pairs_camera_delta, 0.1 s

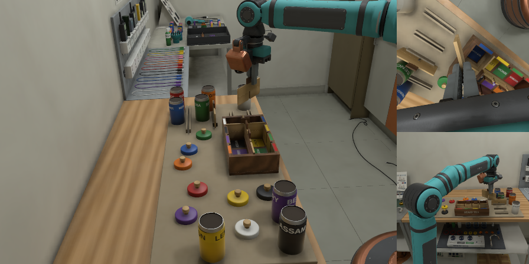R 183 -175 1205, 5 88 47, 76 27 -60, 4. Camera 1466, -5 -88 -47

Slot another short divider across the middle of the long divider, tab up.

position x=-3 y=+17 z=-34 rotation rx=+0.2 ry=+10.7 rz=+6.0 grip=-4
